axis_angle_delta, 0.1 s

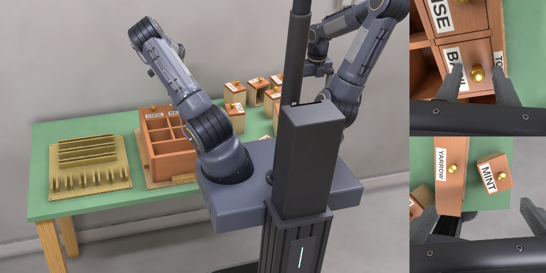R 320 -257 245, 0 0 -100, 1 -100 0, 110. L 528 208 132, 0 0 -100, 96 -27 0, 40. Base. Camera -1039 509 1147, 78 -21 -59, -26 -97 0

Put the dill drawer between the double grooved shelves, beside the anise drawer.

right position: 0.0 0.0 0.0
left position: 0.1 0.1 0.3
base: 0.0 0.0 0.0
